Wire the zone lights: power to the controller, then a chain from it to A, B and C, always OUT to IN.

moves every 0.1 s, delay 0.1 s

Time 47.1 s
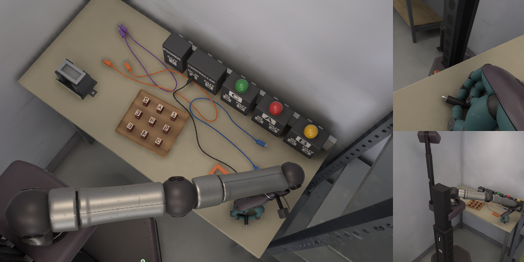C573 R541866290499590456400500501003t518533606i518557608m507544574r490541566l478539559e490790296

Rt501506498i501494497m500500497r500500497l501500497
Rt500507497i501493497
Rm500500497r500500497
Rm500500497r500500497l501500498
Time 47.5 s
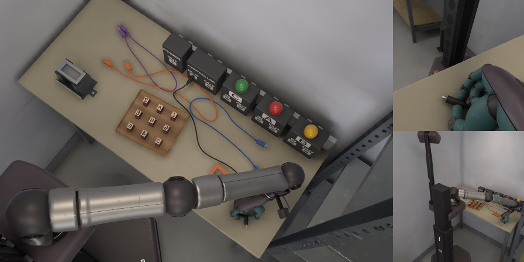C573 R541866290499590456400500501001t518534606i519556608m507544572r490540563l479539557e490790296

Rm500500497l501500498
Rm500500497r500500497l500500498
Rm500500497r500500497l500500498
R498499500
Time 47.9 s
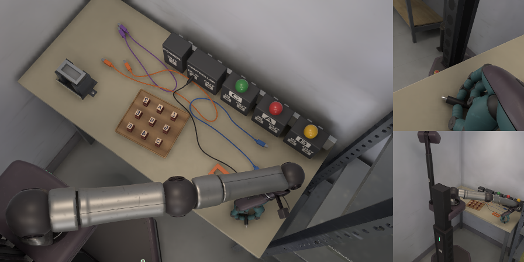C573 R541866290499590456400500501001t518534606i519556608m507544568r490540560l479540555e490790296

R498497500i501493497m500500497r500501497l500501498
R498494500
R499490500t500504498i501495497m500500497l500501498
R499484500t501503499i501496498m500501499r499502500l500501499
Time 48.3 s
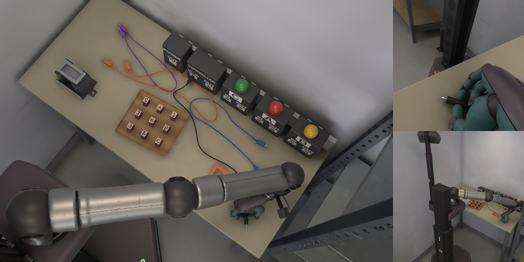C573 R541865290499590456400500501001t517534606i518556608m507544565r490541557l479540552e490788296

R499479500m500500501r499501501l500500501
R499476500m500500502
R498477499t500503499m500500502r500500502
R498481499
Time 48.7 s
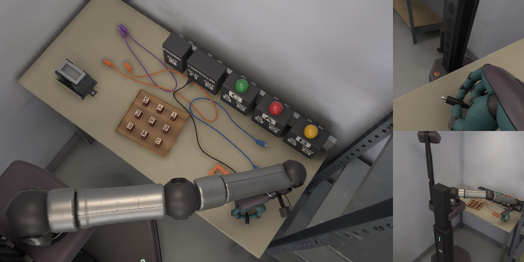C573 R541859290499590456400500501001t518534606i519556609m507544565r490542558l478541553e491782294

R498486499
hold
hold
hold
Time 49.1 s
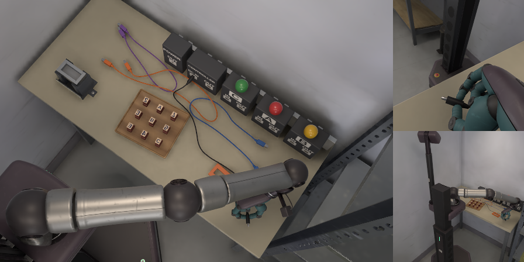C573 R541855290499590456400500501002t518534607i519556609m507545566r490542559l478541553e492776292

hold
R498495504499497500500
R498490510498494500500
R497481520496489500500e499478517
R496473529495485499500e496470523
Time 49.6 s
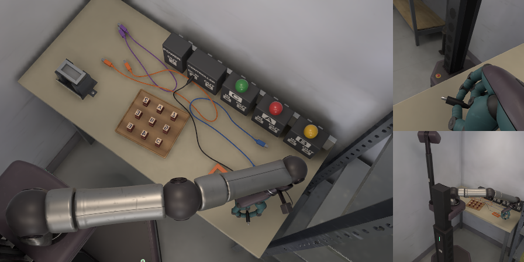C573 R541853292501589455400500497002t518534607i519556609m507545566r490542559l478541553e492775293

R495465538493480499500e492463531
R495459545492476498500
R494455549491473497500
R494454551491472497500
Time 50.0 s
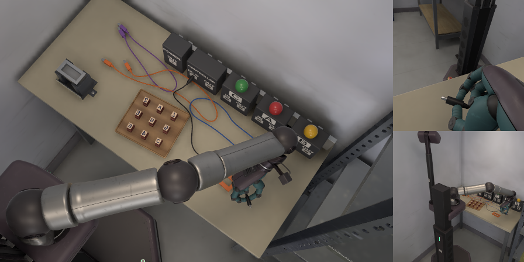C573 R540842304513586450403500475002t518534607i519556609m507545566r490542559l478541553e490764301

R493454551492472496500
R491456551492472496500
R486460552494473496500
R481465553495472497500
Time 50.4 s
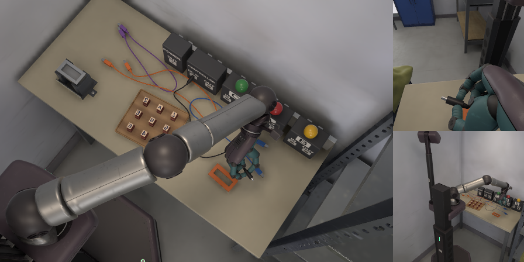C573 R539828320533580450416500446002t518534607i519556609m507545566r490542559l478541553e484751313

R476470555497472497500
R472474555498472498500
R468476556498472498500
R467478556499472498500
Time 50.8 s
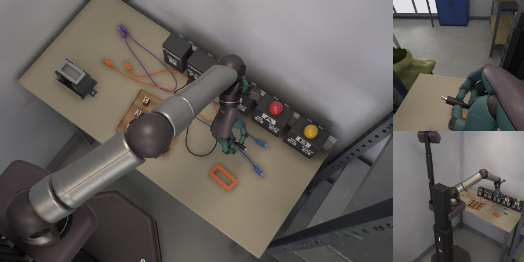C573 R532818339549577460437500423002t518534607i519556609m507545566r490542559l478541553e476739322

R467478556499472498500
R467479556499473498500
R467481555499472499500
R467485554500472498500
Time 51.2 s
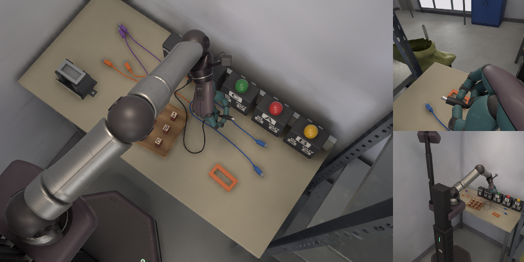C573 R522811358561575476464500407002t517534607i519556609m507545566r490542559l478541553e467730328

R468495549500470498500
R467507546500469498500
R464518541500467498500
R460524539500466499500
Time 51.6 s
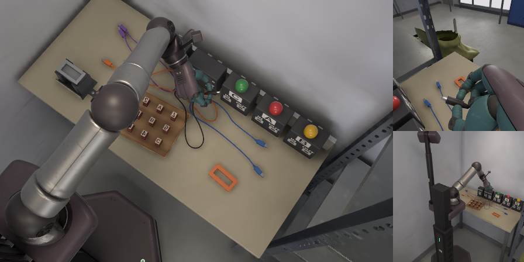C573 R512810375567574497496500400002t517534607i519556609m507545566r490542559l478541553e459725333

R455523539501467499500
R451519541501468500500
R449516543500470501500t501504498m500500501l501500501
R449516543499471503500
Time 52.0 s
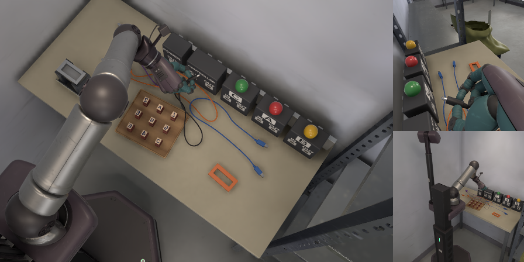C573 R498817389565573522533500405002t517534607i519556609m507545566r490542559l478541553e454724337

R453522540497473506500
R459531534496475508500
R469544526493477510500
R477554519491479512500
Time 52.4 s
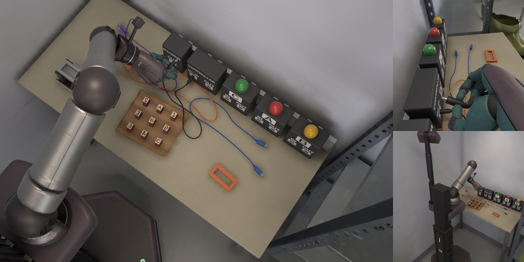C573 R482825403551578537559500419002t518534606i519556609m507545567r490542559l479541554e449725342

R485560514490481512500
R490559511490484511500
R494552509492488509500t501505498
R498542508494491506500i501495497m500500499r500500499l500500499
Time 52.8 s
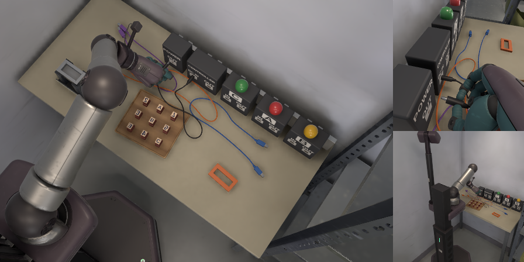C573 R476845408533587536574500433002t518534606i519556609m507545567r490542559l479541554e451735348

R500529506496495504500t501506497i501494497m500500498r500500498l500501498
R502518504t500504498i500496498
Rr500500499l501500500
Rm500500501r500500501l500499501
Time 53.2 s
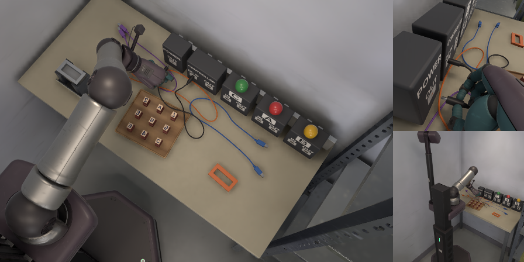C573 R476855410527590534578500437001t518534606i518556609m507545565r490542558l478541552e453743351

hold
Rt501503499l500500501
hold
hold
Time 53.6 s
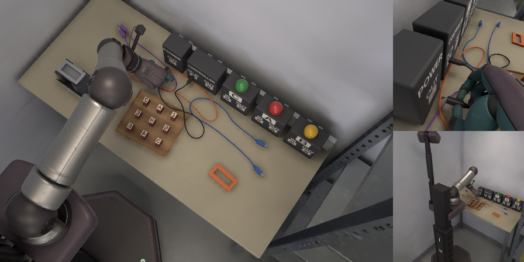C573 R476855410527590534578500438001t518534606i518556609m507545566r490542559l478541553e453744351

hold
hold
R501500498
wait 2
R502499499500499500500
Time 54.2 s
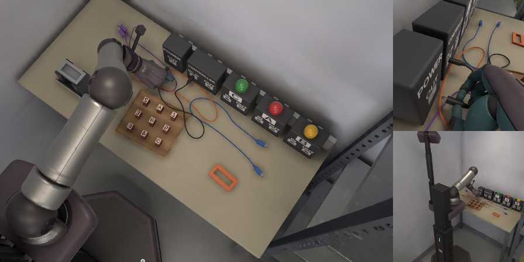C573 R476855410527590534578500437002t518534606i518556609m507545566r490542559l478541553e453744351

R504499501
R506499503500498499500
R507500505500498499500
R507500506
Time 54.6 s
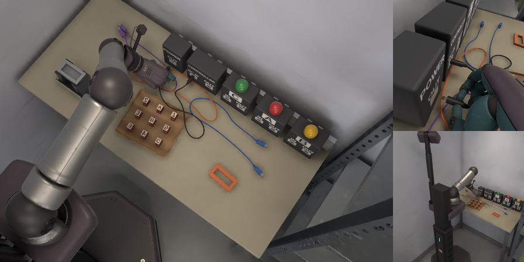C573 R478855411526590534579500438002t518534606i518556609m507545566r490542559l478541553e453744351

R506499506
R505499504501499500500
R504499503
hold
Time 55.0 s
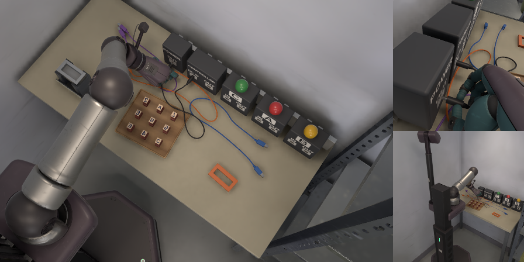C573 R479855413526590534580500440002t518534606i518556609m507545566r490542559l478541553e453746352

R502499500500500500500
R501499500t500504498i501495498
Rt501505498i501495497
Ri501494497m500500499r500500499l500500499
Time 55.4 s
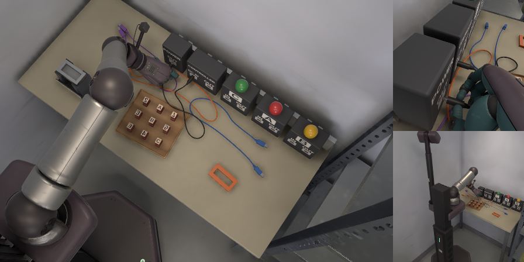C573 R480855413526590535580500440001t517534606i518556609m507545566r490542559l478541553e453746352

Rt501506498i501493497m500500498r500501498l500501498
R501499500t502512494i503488493m500500499r500500499l500500499
R501498502t503520488i504482487
R502498504t504524484i505478483
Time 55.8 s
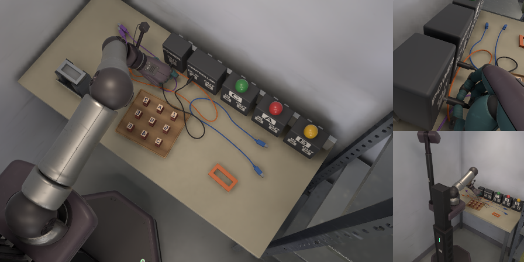C573 R480855414526590534580500440000t517535606i518556608m507545564r490542558l478541552e453746352

R502498506m500500499r500501499l501501499
R503498507
R503498507r500501498l500501499
R503498506m500501499
